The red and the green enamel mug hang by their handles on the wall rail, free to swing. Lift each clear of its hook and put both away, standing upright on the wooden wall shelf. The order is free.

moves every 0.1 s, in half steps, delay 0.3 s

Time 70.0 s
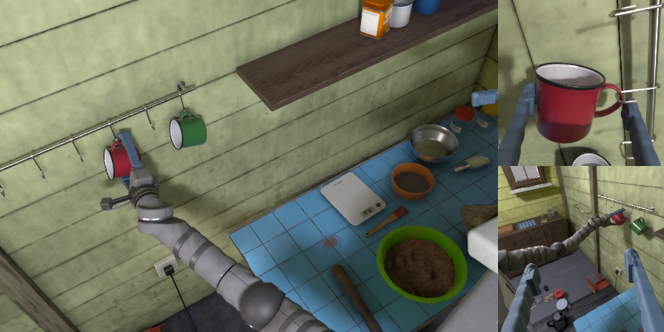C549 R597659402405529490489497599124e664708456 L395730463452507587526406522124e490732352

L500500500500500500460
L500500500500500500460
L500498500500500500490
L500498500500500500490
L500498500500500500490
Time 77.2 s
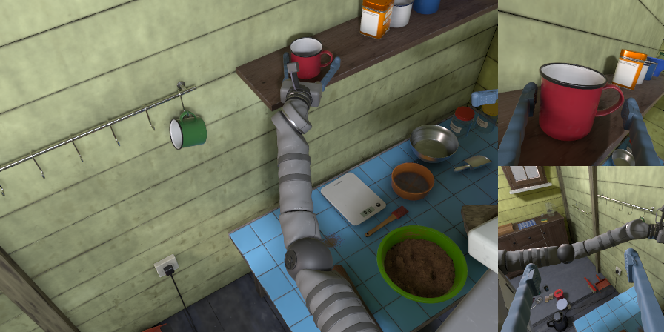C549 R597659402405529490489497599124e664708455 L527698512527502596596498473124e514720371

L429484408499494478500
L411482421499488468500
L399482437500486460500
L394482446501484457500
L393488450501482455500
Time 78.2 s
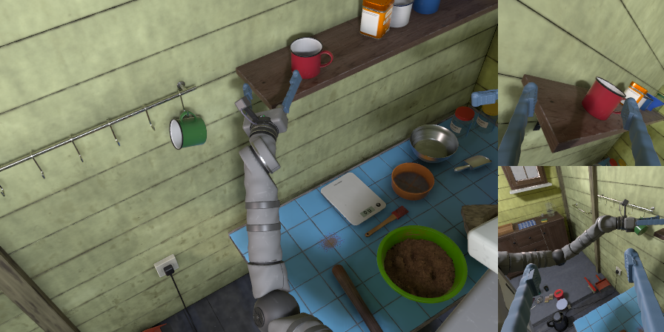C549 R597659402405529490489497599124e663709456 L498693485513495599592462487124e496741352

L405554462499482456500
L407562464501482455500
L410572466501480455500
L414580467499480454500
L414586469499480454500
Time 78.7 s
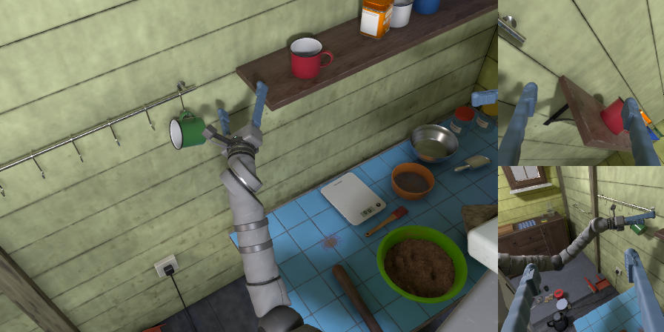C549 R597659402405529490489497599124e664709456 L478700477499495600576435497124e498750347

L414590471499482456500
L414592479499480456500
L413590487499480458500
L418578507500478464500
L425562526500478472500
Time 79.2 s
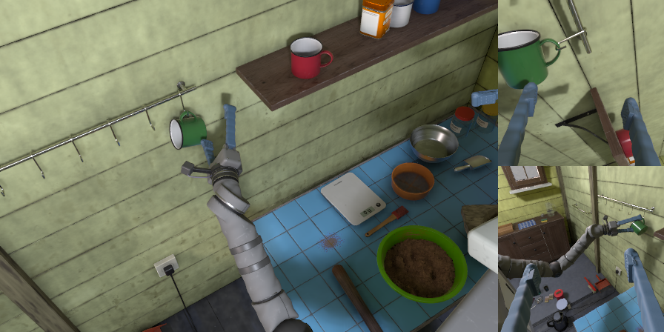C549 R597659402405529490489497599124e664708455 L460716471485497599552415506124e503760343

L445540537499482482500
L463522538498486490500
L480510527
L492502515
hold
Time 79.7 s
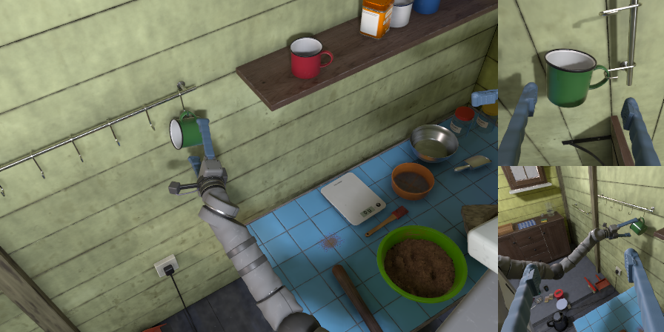C549 R597659402405529491489497599124e664708455 L446729474472502596532406511124e508759346

hold
hold
L495498509500496500500
L491500520500492500500
L483500535500490500500
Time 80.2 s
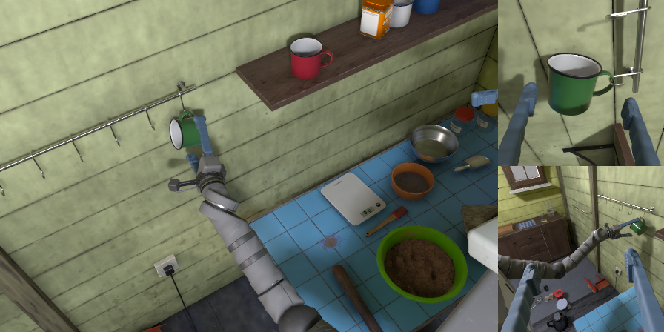C549 R597659402405529490489497599124e664708456 L444730476469503595530406513124e509756350

L481500546500490500500
L479500550500492500500
L481500547500494500500
L484502541
L487502530
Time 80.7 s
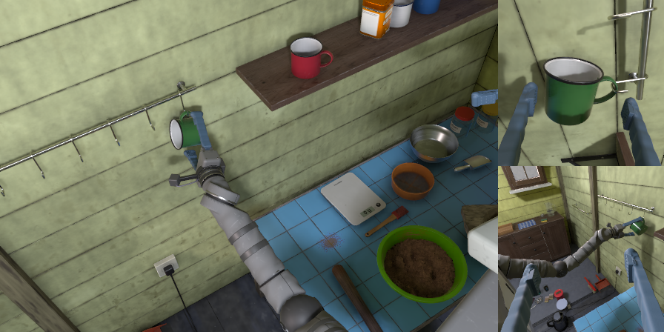C549 R597659402405529490489497599124e664708456 L441730482465503594530405514124e510752354

L493502519
L496500511
hold
L498500502500500500460
L500502500500500500460
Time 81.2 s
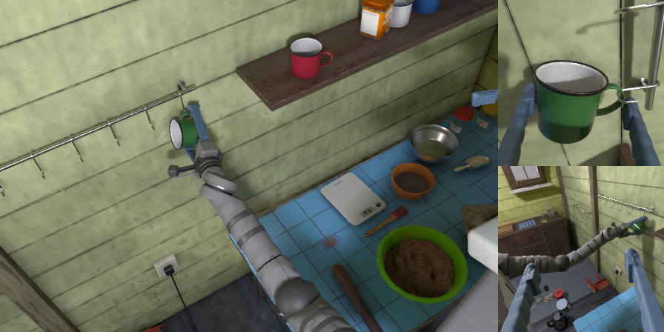C549 R597659402405529490489497599124e664708455 L439730489463503593529405514124e508743359

L500502500500500500460
hold
L500500500500500500460
L500498500500500500490
L500498498500500500490
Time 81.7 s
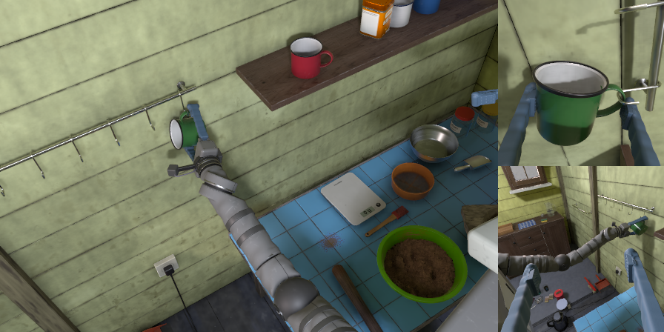C549 R597659402405529490489497599124e664708456 L439730489463503593529405514117e507742359

L500498500500500500490
hold
L500500500
hold
hold
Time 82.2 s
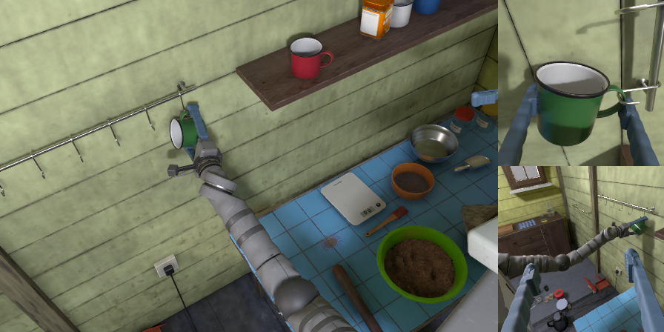C549 R597659402405529490489497599124e664708455 L438730489463503593529405514115e507742359

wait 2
L500490500
L502480498
L503470495
L505468493
L508474487500504500500
L513484478500506500500
L518492471500508502500
L523494466500510502500
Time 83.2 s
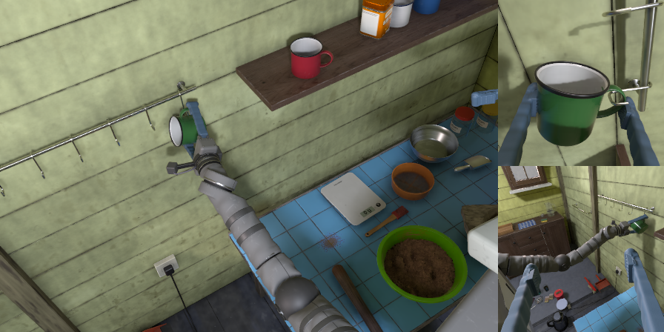C549 R597659402405529490489497599124e664708455 L439727488463503593529406514115e508742359

L532492457500516502500
L538484445499520506500
L552470441499524516500
L562454444496524527500
L569444451496522537500
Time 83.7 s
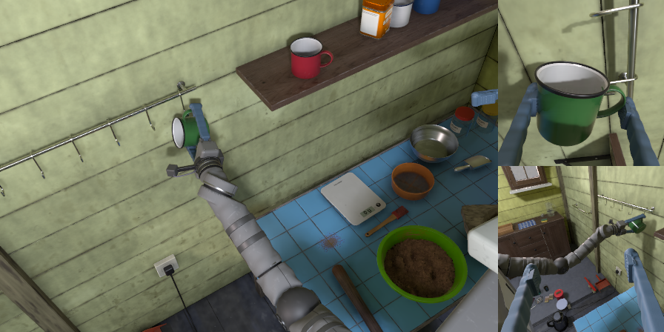C549 R597659402405529490489497599124e664709455 L442724483468503595531406513115e508749355

L570438459495520543500
L569438465495520545500
L568438469495520547500
L569440473495520545500
L570442481495520547500
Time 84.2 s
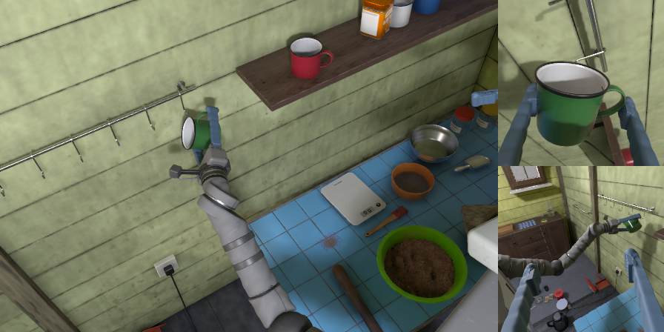C549 R597659402405529490489497599124e663709456 L454716472481501598548413510115e502757345

L571446491495520547500
L575450498495518547500
L576454508495518545500
L577458516495518545500
L579462528495518545500
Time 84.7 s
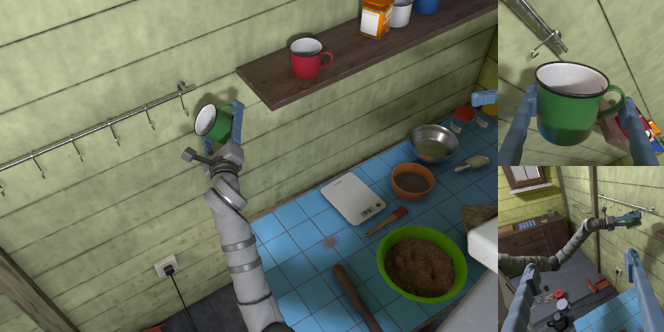C549 R597659402405529490489497599124e663709456 L467704467494501600574433505115e494755339

L582466534495518545500
L583468542495518545500
L587470549495518545500
L586476561495518545500
L586480572495518543500
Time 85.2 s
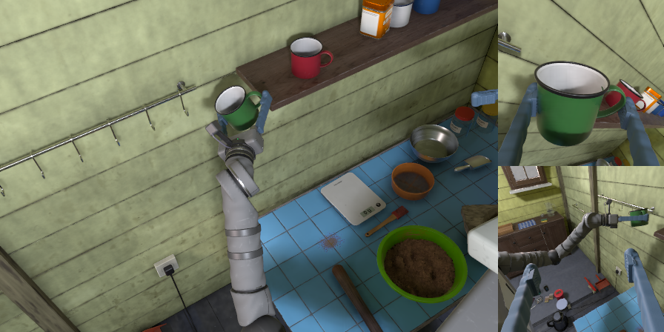C549 R597659402405529490489497599124e664708456 L483696471505504600592460497115e488746341

L578492587496516537500
L568502597496512529500
L549512596497508521500
L536516586
L521518568
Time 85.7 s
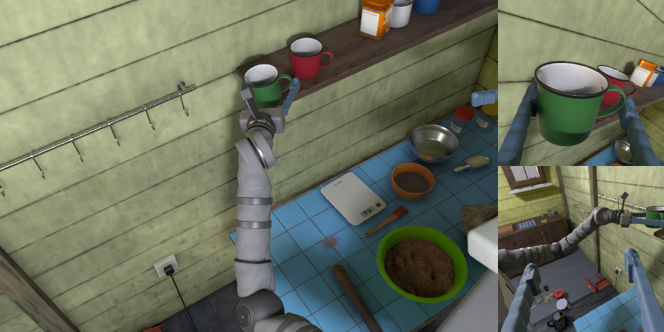C549 R597659402405529491489497599124e664708455 L500691483516510598598489485115e488732350

L512516553
L507510533
hold
hold
hold
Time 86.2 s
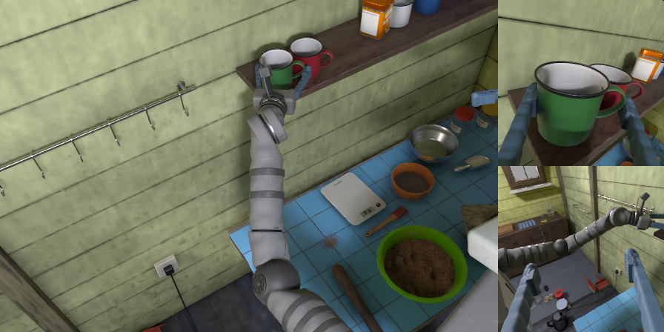C549 R597659402405529491489497599124e664708455 L508694499518513597598498482115e497723361

hold
L500508500
L500514500500500502500
L500520500
L500520500e508518499
L500516500
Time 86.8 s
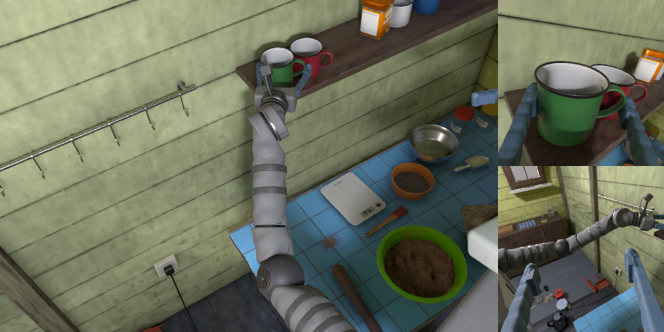C549 R597659402405529490489497599124e664708456 L508695501518513597598498482115e499722362

L500510500500500500510
hold
L500502500
hold
hold
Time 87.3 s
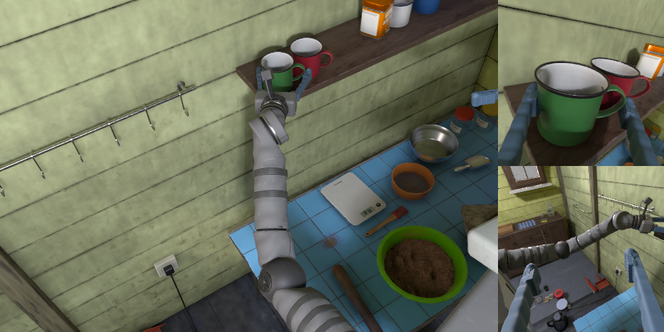C549 R597659402405529490489497599124e664708455 L508698502518513598598499482115e500725362

hold
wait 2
L498498486
L495494470
L490488449
L487484429
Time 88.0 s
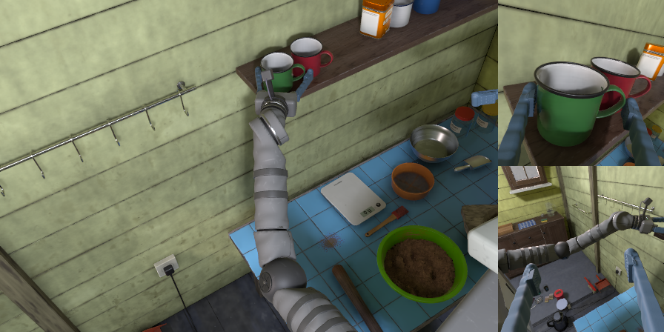C549 R597659402405529490489497599124e664708456 L508699502518513598598499482124e500725362

L483478405
L480474388
L480472382
L483474389
L486480411
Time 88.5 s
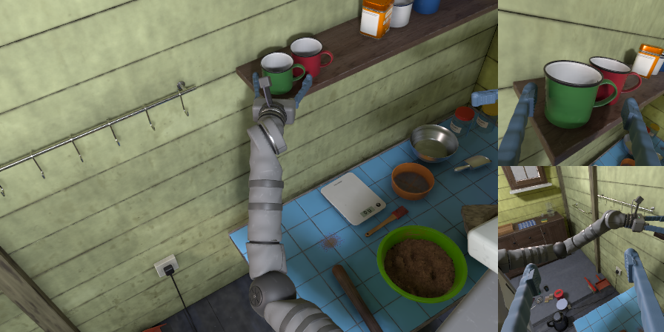C549 R597659402405529490489497599124e663709456 L506696491517513598598499483124e493730356

L490486435
L494492460
hold
hold
hold
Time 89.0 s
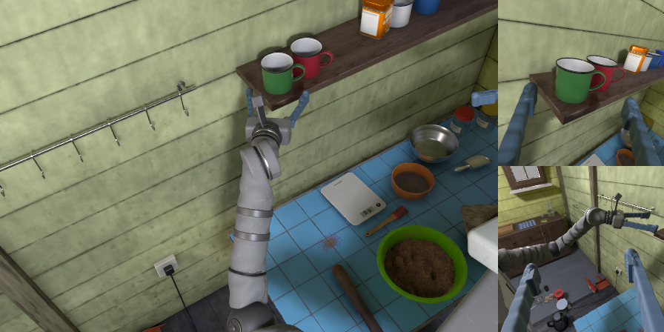C549 R597659402405529490489497599124e663709456 L503692471517513598598499483124e482735343

hold
hold
hold
hold
hold
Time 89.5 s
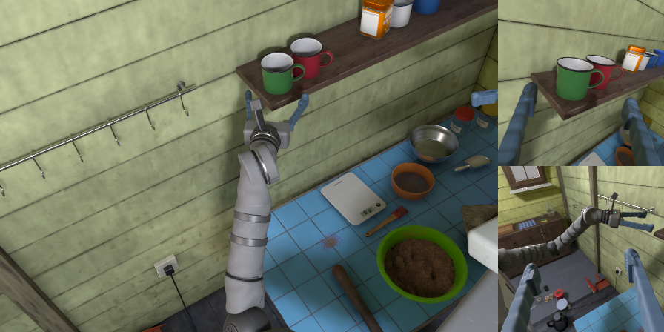C549 R597659402405529490489497599124e664708455 L502691469518513598598499482124e481735341

hold
hold
hold
hold
hold
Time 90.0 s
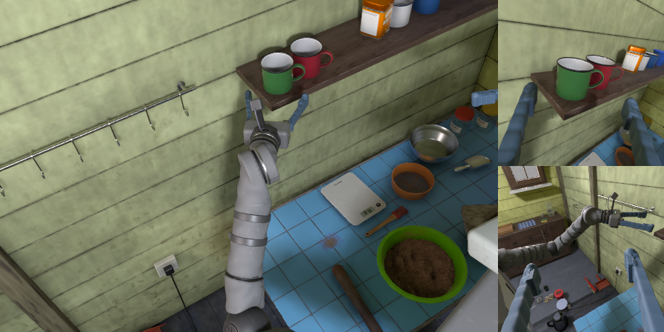C549 R597659402405529490489497599124e664708456 L502691469518513598598499482124e481735341

done
